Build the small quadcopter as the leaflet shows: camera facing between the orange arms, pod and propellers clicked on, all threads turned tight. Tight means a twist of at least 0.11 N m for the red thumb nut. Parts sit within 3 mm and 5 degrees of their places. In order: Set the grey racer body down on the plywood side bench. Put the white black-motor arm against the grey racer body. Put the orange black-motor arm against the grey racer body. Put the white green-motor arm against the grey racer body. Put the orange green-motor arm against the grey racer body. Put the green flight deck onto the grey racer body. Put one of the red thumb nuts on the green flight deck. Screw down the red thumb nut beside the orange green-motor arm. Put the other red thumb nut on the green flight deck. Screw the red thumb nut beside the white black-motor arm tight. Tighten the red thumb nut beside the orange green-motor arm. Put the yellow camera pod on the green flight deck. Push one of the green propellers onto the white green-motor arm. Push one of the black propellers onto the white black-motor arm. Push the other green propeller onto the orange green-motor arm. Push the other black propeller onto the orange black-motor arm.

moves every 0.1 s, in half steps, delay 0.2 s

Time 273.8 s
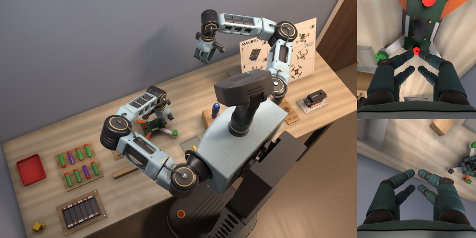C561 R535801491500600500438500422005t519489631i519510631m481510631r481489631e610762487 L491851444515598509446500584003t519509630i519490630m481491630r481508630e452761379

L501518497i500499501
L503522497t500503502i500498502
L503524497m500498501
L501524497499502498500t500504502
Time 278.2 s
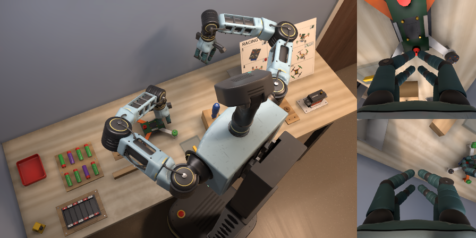C561 R535801491500600500438500422005t519489631i519510631m481510631r481489631e610762487 L491852442516599504481499598003t519509630i519490630m481490631r481511631e452763379

L502524495499510498500t500503502
L501524493498522496500t500504502i500498502
L501524491498538496500i500498501m500501499r500498499
L502524488498552496500t500498499i500506498m500508496r500491496
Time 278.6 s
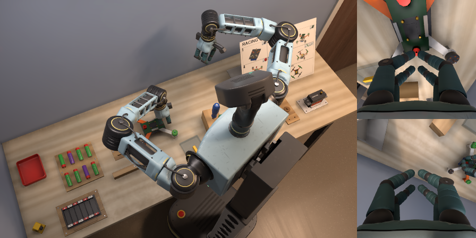C561 R535801491500600500438500422005t519489631i519510631m481510631r481489631e609762487 L492852442515599503484499599003t519509630i519490630m481490631r481511631e453763380

L501524487498560496500t500494497i500512495m500514493r500485493
L499522487498564496500t500490496i500518492m500518491r500482491
L499522487498564496500t499486494i500523488m500522488r500478487
L497522488498564496500t499484493i500526486m500524486r500476485
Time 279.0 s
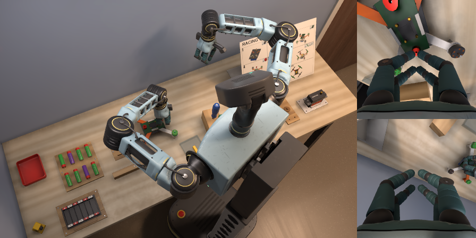C561 R535801491500600500438500422005t519489631i519510631m481510631r481489631e609762487 L492852441515599498512500599002t519509629i519491629m481494629r481506629e453765380

L496522486498564496500t499484492i500527485m500524485r500476484
L495522487498564496500
L495522489498556496500i500526485r500476485
L496522491498544496500
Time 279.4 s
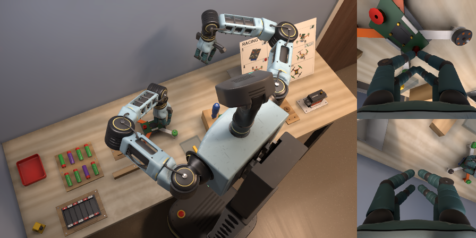C561 R535801491500600500438500422005t519489631i519510631m481510631r481489631e609762487 L491852440513599493546500589002t519509629i519491629m481495629r481505629e454766381

L497522493498528496500
L498520494
L498514496
L498506496
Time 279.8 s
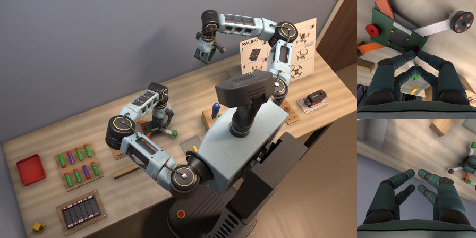C561 R535801491500600500438500422005t519489631i519510631m481510631r481489631e609762487 L491852439511599490565500576002t519508629i519491629m481495629r481505629e454766382

L498500496i500526486m500523486r500477485
L498498496
L499496498
Lt499485492i500524486m500522486r500478486
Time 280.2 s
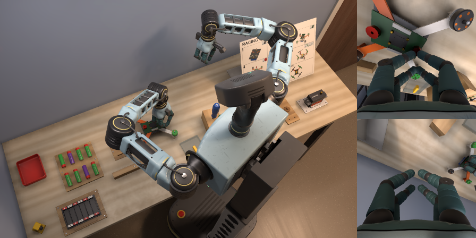C561 R535802491500600500438500422005t519489631i519510631m481510631r481489631e609762487 L491852439512599489566500575002t519509629i519491629m481495629r481505629e454766381

Lt499485493i500523487m500520487r500479487
L501498497t500486494i500521489m500519489r500480489
Lt500487494i500520489m500518489r500481489
Lt500488495i500519491m500517491r500483491
